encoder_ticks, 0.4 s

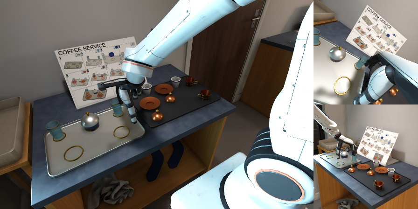R joints -21 3 129 -53 23 60, 558 155 895, 0 1 -100, 100 -7 0, 122, tips 21 -5 177, 34 138 178, 9 138 178, -14 57 94, -30 56 84. Torso joints 459. Base. Camera 20 311 1348, 69 -38 -62, -50 -87 -2
1807,2083,3512,1447,2314,2733,122,21,-5,177,34,138,178,9,138,178,-14,57,94,-30,56,84,459,0,0,2048

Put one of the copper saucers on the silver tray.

1905,2078,3507,1719,2225,2364,122,21,-5,177,34,138,178,9,138,178,-14,57,94,-30,56,84,459,0,0,2048
